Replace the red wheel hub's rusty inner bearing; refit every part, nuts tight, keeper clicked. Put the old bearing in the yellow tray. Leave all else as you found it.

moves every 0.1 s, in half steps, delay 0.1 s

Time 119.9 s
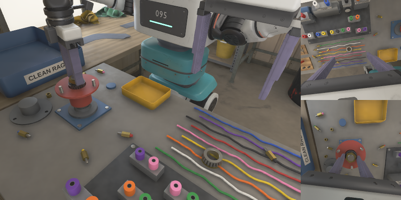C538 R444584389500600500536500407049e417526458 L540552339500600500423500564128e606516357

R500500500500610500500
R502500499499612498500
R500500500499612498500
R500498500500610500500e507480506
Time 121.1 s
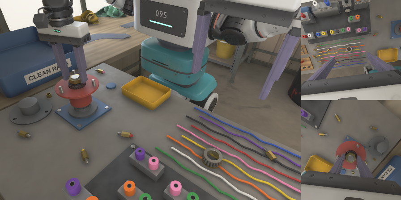C538 R444584389500600500415500553049e421514461 L540552339500600500423500564128e606516357

R502500499500612500500e517472504
R500500500500610500500
R498498501500610500500
R500500500500610500500
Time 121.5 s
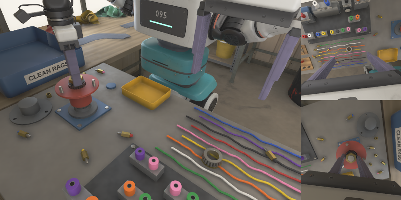C538 R444584389500600500483500599049e424509461 L540552339500600500423500564128e606516357

R500500500500600500500
R500500500500584500500
R500500500500550500500
hold
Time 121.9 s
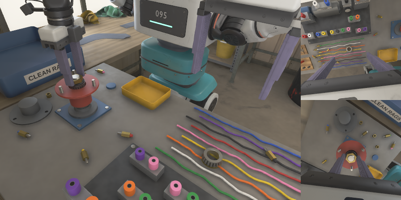C538 R444584389500600499542501591049e427505462 L540552339500600500423500564128e606516357

hold
R500498500500498500460
R500500500500500500460
R500500500500500500460
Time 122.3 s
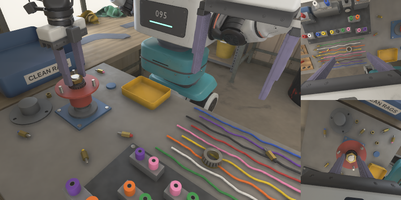C538 R444583389500600499542501591049e427505461 L540552339500600500423500564128e606516357

R500500500500500500460
hold
hold
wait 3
R499500498500466500500
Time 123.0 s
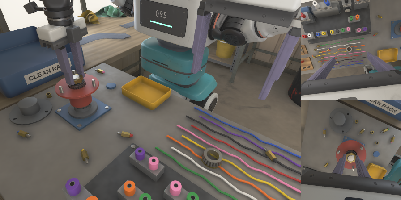C538 R444584389500600500543500590037e427505461 L540552339500600500423500564128e606516357

R499500498500428500500
R499500498500406500500e488516498
R499500498500394500500
R499500498500388500500
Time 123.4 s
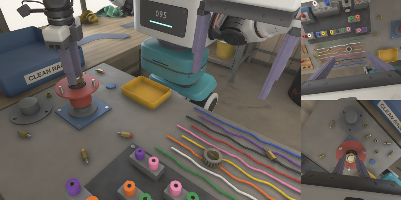C538 R444584389500600500490500599037e424509461 L540552339500600500423500564128e606516357

R499500498500388500500
R499500498500388500500
R499500498500388500500
R499500498500388500500e490518498
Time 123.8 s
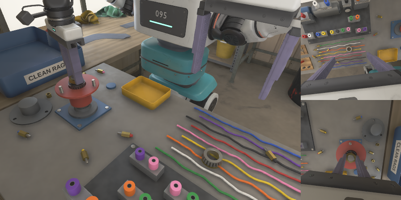C538 R444583389500600500419500559037e421515460 L540552339500600500423500564128e606516357

R499500498500388500500
R499500498500388500500
R499500498500388500500
R499500498500388500500
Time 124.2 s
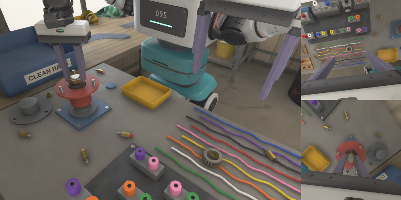C538 R444583389500600500405500470037e419519460 L540552339500600500423500564128e606516357

R499500498500388500500e495516498
R499500498500388500500
R499500498500388500500
R499500498500388500500
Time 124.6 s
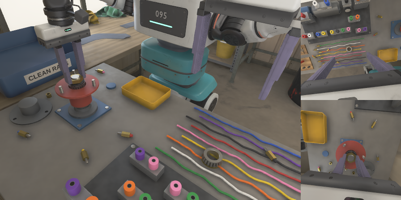C538 R444583389500600500449500414037e418523459 L540552339500600500423500564128e606517357

R499500498500388500500e495514498
R499500498500388500500
R499500498500388500500
R499500498500388500500
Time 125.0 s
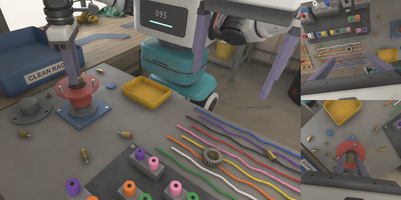C538 R444583389500600500540500408037e416526458 L540552339500600500423500564128e606516357

R499500498500388500500
R499500498500388500500e497510499
R499500498500390500500
R499500498500400500500
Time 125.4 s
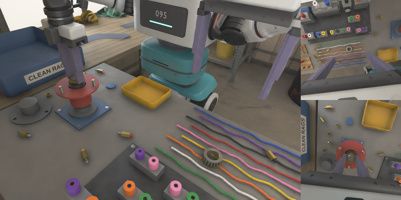C538 R444583389500600500591500458037e416529458 L540552339500600500423500564128e606516357

R499500498500416500512
R499500498500450500500
R499500498500482500500
hold
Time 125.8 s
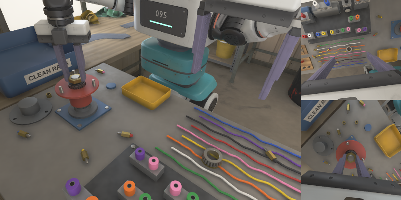C538 R444583389500600500600500507037e416531457 L540552339500600500423500564128e606516357

hold
hold
R501500502500506500500
R501500502500534500500
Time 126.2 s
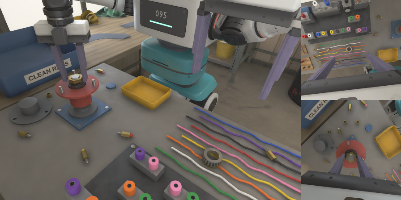C538 R444583389500600500600500507049e416531457 L540552339500600500423500564128e606516357

R500500500500568500500
R500500500500592500500e503484503
R500500500500606500500
R500498500500610500500
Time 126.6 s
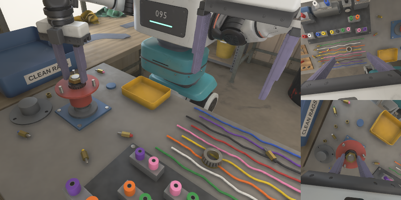C538 R444583389500600500589500454049e416528458 L540552339500600500423500564128e606516357

R500500500500610500500
R500500500499610498500e502482506
R500500500499612498500
R500498500500612500500
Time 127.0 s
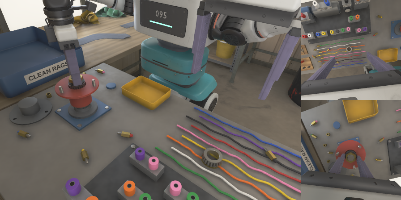C538 R444583389500600500526500403049e417525459 L540552339500600500423500564128e606516357

R500500500500610500500
R500500500500610500500
R500500500500612500500e507480506
R500500500500612500500
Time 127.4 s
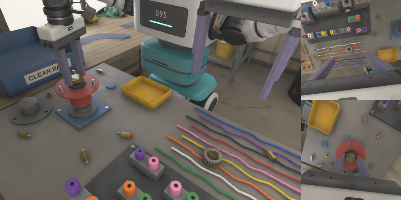C538 R444583389500600500437500423049e418521459 L540552339500600500423500564128e606516357

R500500500500610500500
R500500500500610500500
R500500500500612500500e509478505
R500500500500612500500
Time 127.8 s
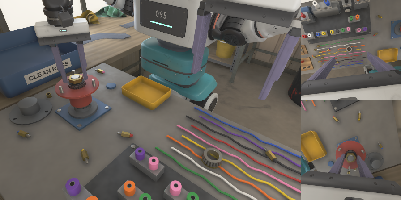C538 R444583389500600500400500495049e420517460 L540552339500600500423500564128e606516357

R500500500500610500500
R500500500498610501500
R500500500500610500500e513474505
R500500500500612500500
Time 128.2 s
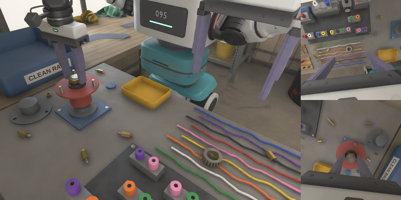C538 R444583389500600500422500563049e422513461 L540552339500600500423500564128e606516357

R500500500500612500500
R500500500500610500500
R500500500500608500500
R500500500500600500500
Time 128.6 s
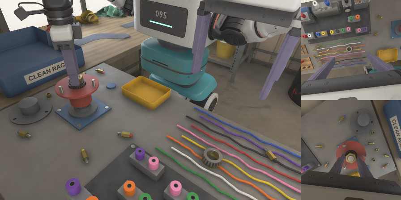C538 R444583389500600500495500600049e425508461 L540552339500600500423500564128e606516357

R500500500500584500500
R500498500500550500500
hold
hold
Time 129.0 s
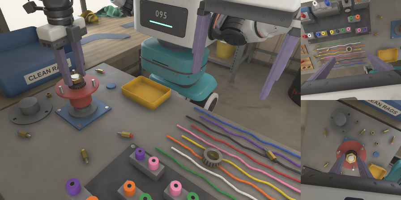C538 R444583389500600499544501590049e427505462 L540552339500600500423500564128e606516357

R500502500500500500460
R500502500500500500460
R501500502500500500460
hold
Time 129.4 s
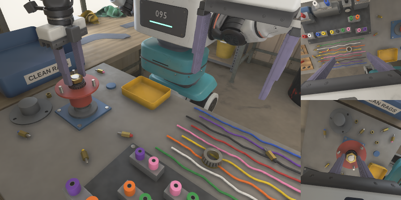C538 R444583389500600499544501590048e427506462 L540552339500600500423500564128e606516357

R500500500500500500461
hold
hold
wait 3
R499500498500464500500e499502498
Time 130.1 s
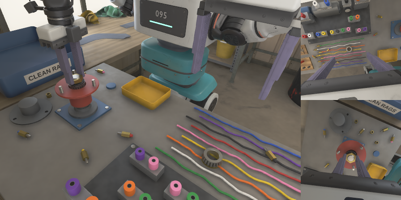C538 R444583389500600500544500590037e427506462 L540552339500600500423500564128e606516357

R499500498500426500500
R499500498500404500500
R499500498500394500500
R499498498500390500500
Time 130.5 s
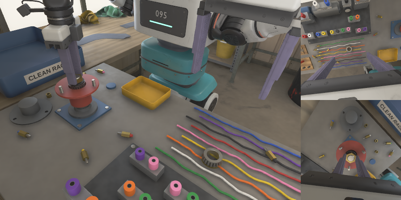C538 R444583389500600500489500599037e424509461 L540552339500600500423500564128e606516357

R499498498500390500500
R499498498500390500500
R499498498500388500500e490518498
R499498498500388500500
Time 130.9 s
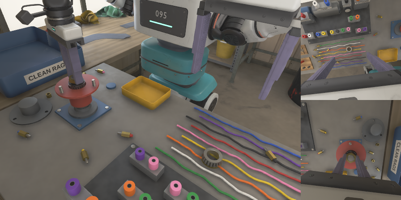C538 R444583389500600500419500559037e421515461 L540552339500600500423500564128e606516357

R499498498500388500500
R499498498500390500500
R499498498500390500500
R499498498500388500500e495514498
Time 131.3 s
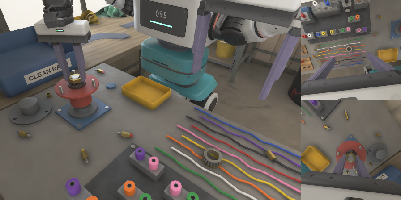C538 R444583389500600500402500480037e419519460 L540552339500600500423500564128e606516357

R499498498500388500500
R499498498500390500500
R499498498500390500500
R499498498500388500500
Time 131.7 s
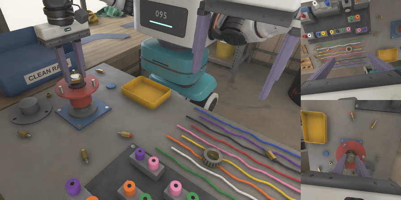C538 R444583389500600500459500409037e417523459 L540552339500600500423500564128e606517357

R499498498500388500500e497512497
R499498498500388500500
R499498498500388500500
R499498498500390500500
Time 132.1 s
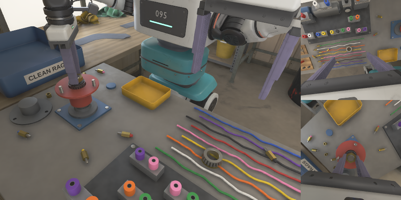C538 R444583389500600500540500409037e417526458 L540552339500600500423500564128e606516357

R499498498500390500500
R499498498500388500500e497510499
R499498498500390500500
R499498498500400500500
